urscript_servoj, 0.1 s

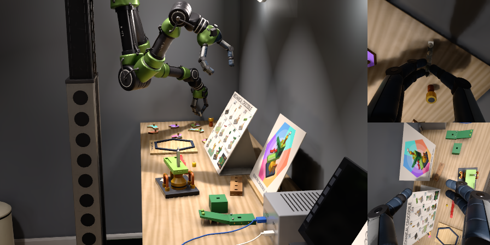R joints 46 1 140 37 -92 133, 424 -463 444, 33 -23 -92, -93 -26 -27, 66, tips 0 -42 145, 12 41 147, -12 41 147. L joints 40 10 68 11 -39 156, 468 544 66, -3 8 -100, 91 41 0, 5, tips 0 10 145, 12 -12 146, -12 -12 146. Torso joints 817. Base. Camera 138 -2209 650, 8 97 -23, 100 -9 -1
servoj([0.8005, 0.0260, 2.4430, 0.6443, -1.6089, 2.3233]) # right
rq_move(121) # right
set_thumb([0.000, -0.042, 0.145]) # right
set_index([0.012, 0.041, 0.147]) # right
set_middle([-0.012, 0.041, 0.147]) # right
servoj([0.7000, 0.1768, 1.1852, 0.1882, -0.6752, 2.7257]) # left
rq_move(245) # left
set_thumb([0.000, 0.010, 0.145]) # left
set_index([0.012, -0.012, 0.146]) # left
set_middle([-0.012, -0.012, 0.146]) # left
set_torso([0.817])
set_base([0.000, 0.000, 0.0000])

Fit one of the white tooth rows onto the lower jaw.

servoj([0.8019, 0.0259, 2.4432, 0.6457, -1.6092, 2.3230]) # right
rq_move(120) # right
servoj([0.7021, 0.1577, 1.2181, 0.2155, -0.6662, 2.6959]) # left
rq_move(255) # left
set_thumb([0.000, 0.000, 0.140]) # left
set_index([0.012, -0.004, 0.143]) # left
set_middle([-0.012, -0.005, 0.143]) # left
